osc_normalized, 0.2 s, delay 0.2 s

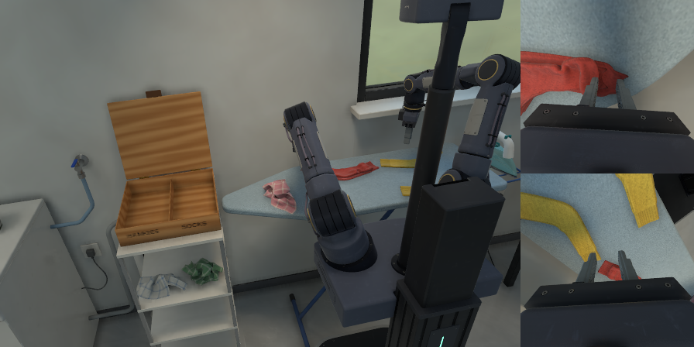R 469 -260 1052, 0 0 -100, -79 62 0, 36. L 620 98 905, -6 -8 -100, 60 79 -10, 30. Base. Camera -711 504 1745, 84 -12 -53, -19 -98 -7

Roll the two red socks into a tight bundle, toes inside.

[0.000, 0.000, 0.000, 0.000, 0.000, 0.000, 0.34, -0.005, 0.000, -0.013, 0.000, 0.000, 0.000, 0.45, 0.000, 0.000, 0.000]
